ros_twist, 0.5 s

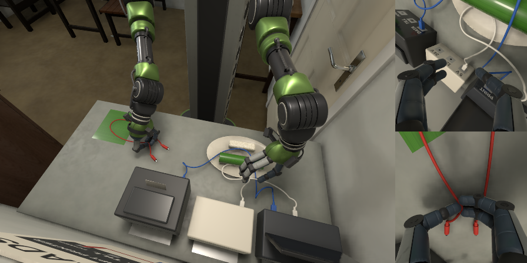R 442 -57 4, 0 0 -100, -98 18 0, 0, tips 0 -8 129, 12 5 131, -12 5 131. L 464 335 114, 46 -35 -81, -36 76 -54, 52, tips 0 35 146, 12 -34 146, -12 -34 147. Base. Camera 701 259 635, -51 -21 -83, -39 92 0

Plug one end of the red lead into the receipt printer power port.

right_twist: {linear: {x: 0.002, y: -0.002, z: 0.070}, angular: {x: 0.01, y: -0.06, z: 0.04}}
right_gripper: {position: 0.000}
right_thumb: {thumb_x: 0.000, thumb_y: 0.000, thumb_z: 0.000}
right_index: {index_x: 0.000, index_y: 0.000, index_z: 0.000}
right_middle: {middle_x: 0.000, middle_y: 0.000, middle_z: 0.000}
left_twist: {linear: {x: -0.008, y: -0.192, z: 0.011}, angular: {x: -0.76, y: 0.07, z: 0.63}}
left_gripper: {position: 0.052}
left_thumb: {thumb_x: 0.000, thumb_y: 0.000, thumb_z: 0.000}
left_index: {index_x: 0.000, index_y: 0.000, index_z: 0.000}
left_middle: {middle_x: 0.000, middle_y: 0.000, middle_z: 0.000}
cmd_vel: {linear: {x: 0.000, y: 0.000}, angular: {z: 0.000}}
